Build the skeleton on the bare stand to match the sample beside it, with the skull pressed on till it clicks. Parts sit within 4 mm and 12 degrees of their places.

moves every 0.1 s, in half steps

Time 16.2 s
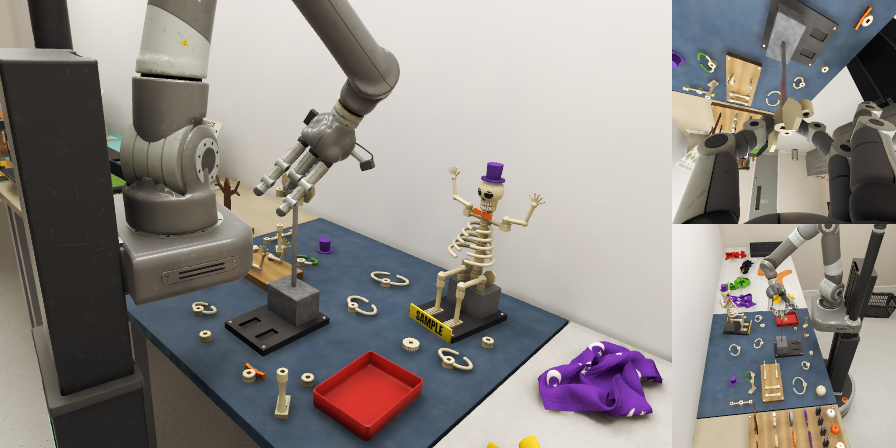C522 R487578502451585520458497409021t500476675i530603673m500520677r470602674e455454455

hold
hold
R501504498
R503530499
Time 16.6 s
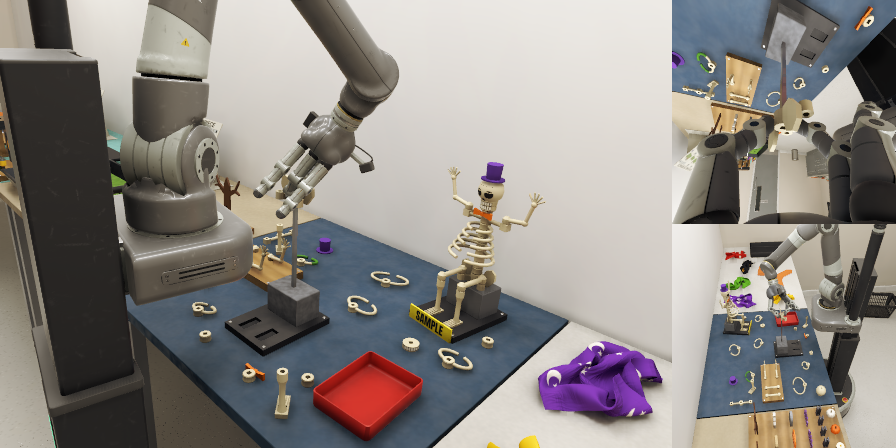C522 R487580502451585520458497409021t500476676i530603673m500520677r470602674e455454456

R503560499
R503582499
R503592499
R503600499
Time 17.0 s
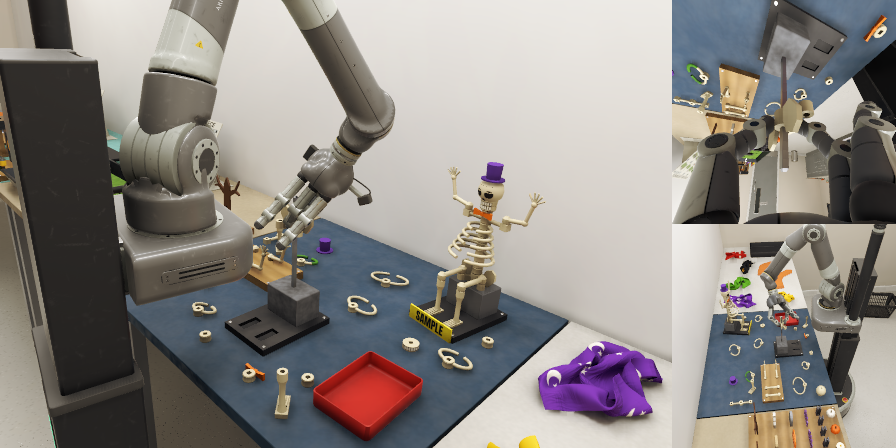C522 R487599502450585519459497409021t500476675i530603673m500521677r470602674e462460473

R503602499
R503600499e549558583
R504594497e547562573
R503584499
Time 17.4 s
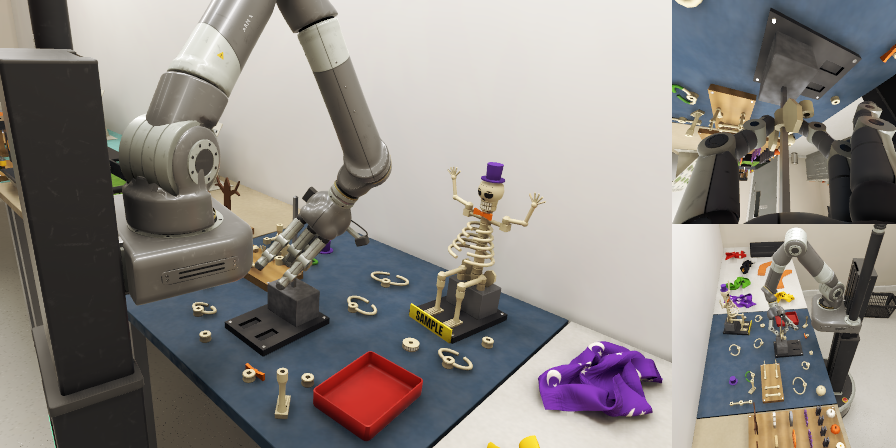C522 R487618502450584519459496409021t500477675i530603673m500521678r470602674e474473492

R503570499
R504550497
R504532497
R503514499
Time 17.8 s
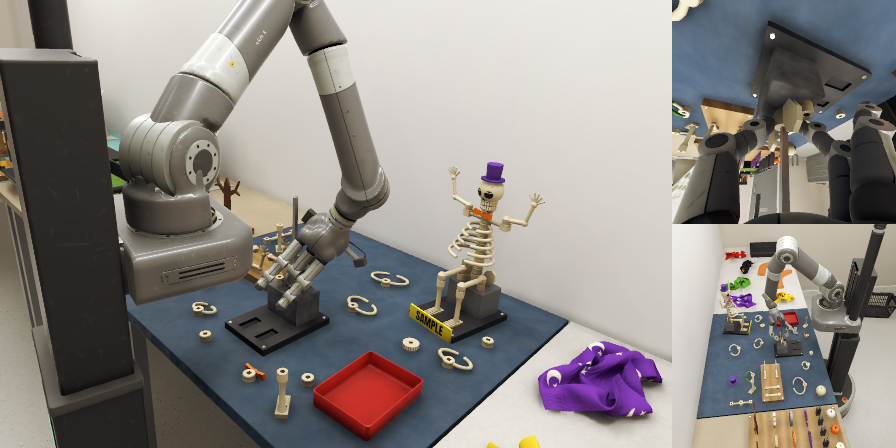C522 R487631502450585520459497409021t500477676i530603673m500521678r470602674e481482499

hold
hold
R500500500500500500500
hold
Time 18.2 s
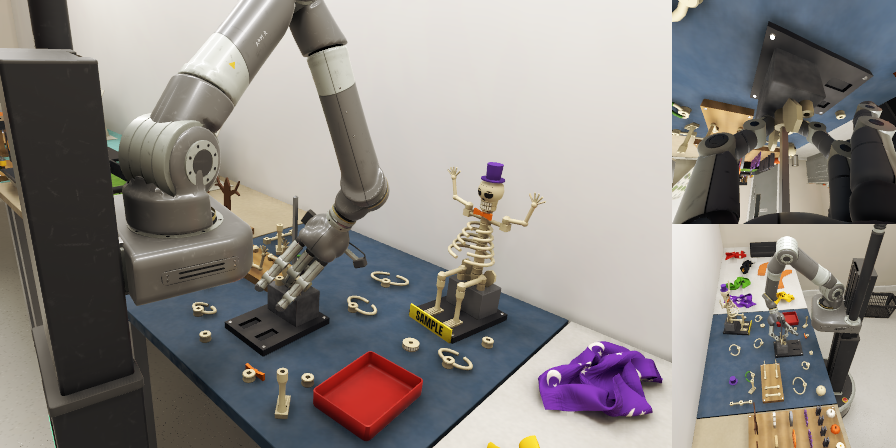C522 R487631502451585520459497409021t500477676i530603673m500521678r470602674e481483499

hold
hold
Rt500513495i500505497m500482493r500506497
R503498499t500505498i500502499m500492497r500502499
Rt500499500i500499500m500501500r500499500
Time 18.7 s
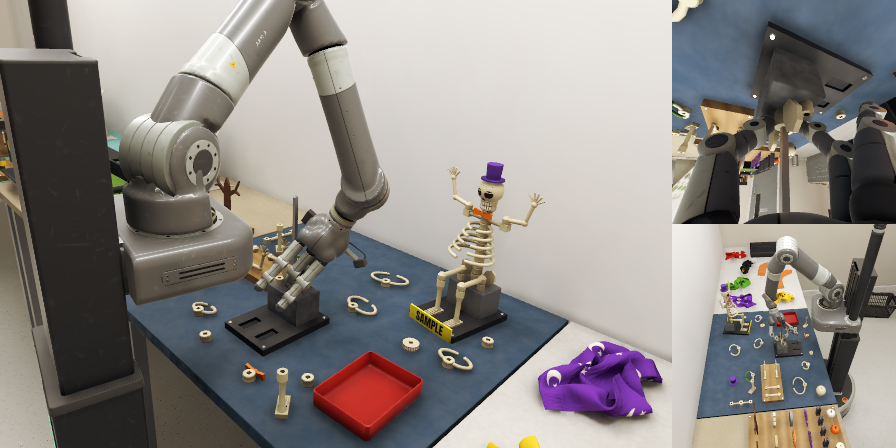C522 R487631502451585520458497409022t500476676i530605672m500521678r470605672e481483499

R503498499501500498500t500498500i500498501m500502500
Rt500497500m500502500r500498501
Rt500496500i500497502m500503500
R500500500t500495500i500509495m500505500r500510494
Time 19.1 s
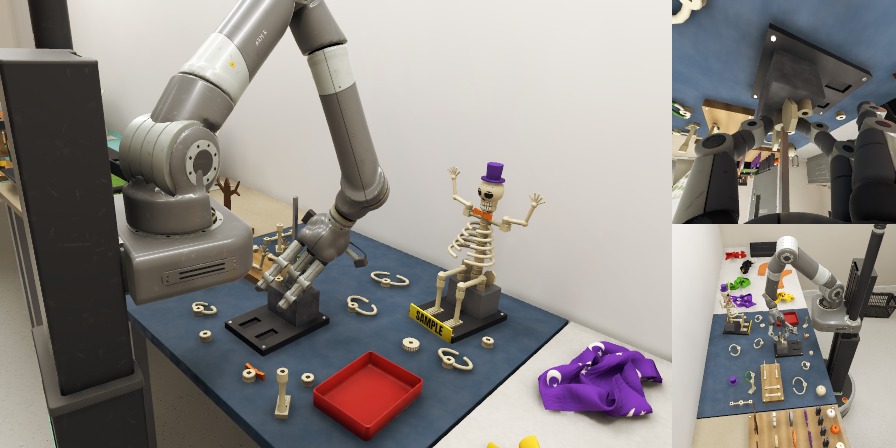C522 R488631502451585520458498409029t500473676i530602674m500525678r470603673e481482499

Rt500496500i500513491r500515490
Rt500497500i500515489r500516488
Ri500512491r500511491
Ri500510492r500508493
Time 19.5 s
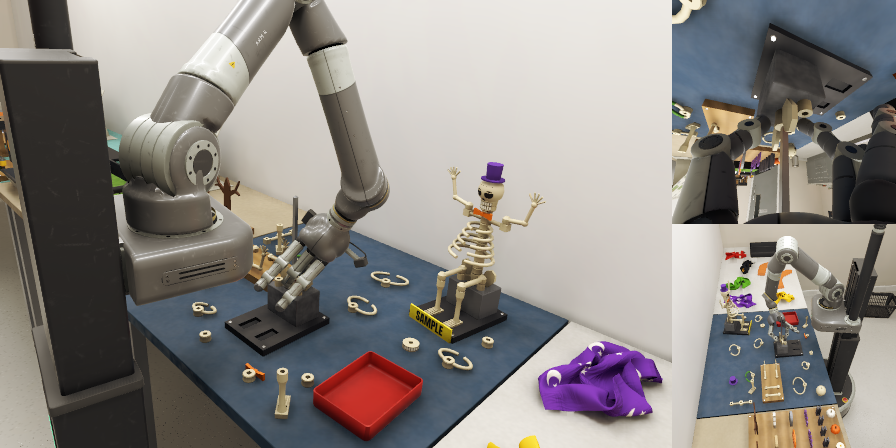C522 R488631502451585520458497409036t500469676i530619662m500528678r470617664e481482499

Ri500507494r500509492
R500498500i500504496
R504480497r500505496
R510458494r500505496
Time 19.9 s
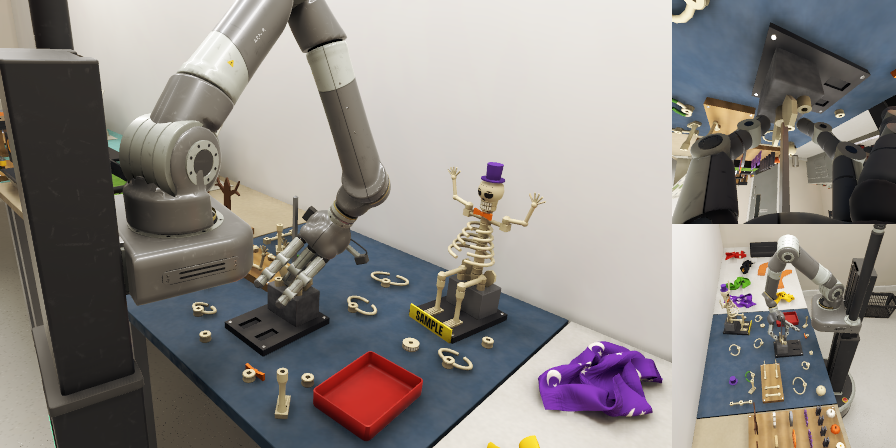C522 R488627501451585520458498409036t500469676i530624658m500529678r470623659e480481497

R536452479500502500500i500501499r500503497
R568456462
R594474451499502502500r500502498
R605494443499504502500
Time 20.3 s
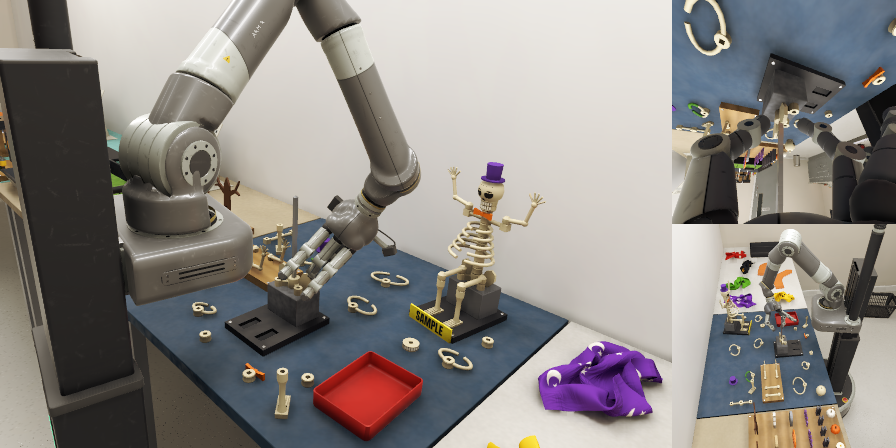C522 R504620492452585521457497410036t500469676i530624657m500529678r470622659e483477491

R608506442500506500500
R611510446498506499500
R611512453498504499500
R613512459500504500500
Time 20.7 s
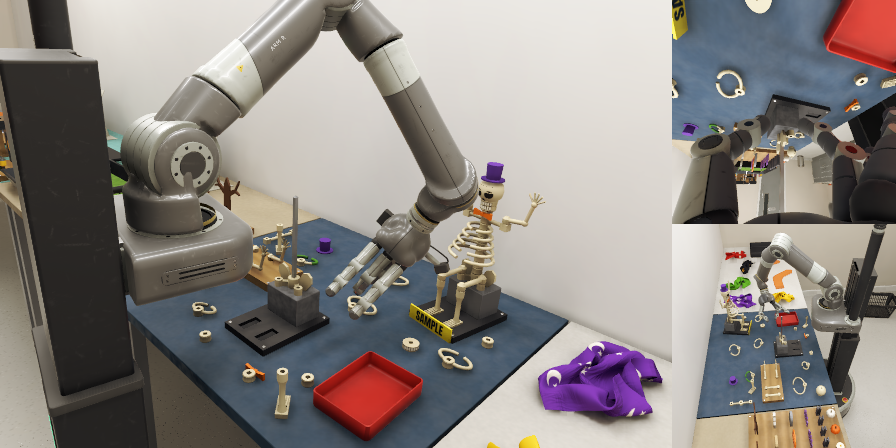C522 R526621482452585522454497411036t500469676i530624657m500529678r470623659e499486487

R613512463500506500500
R615514468499506497500
R617516477499506497500
R618516484499506497500
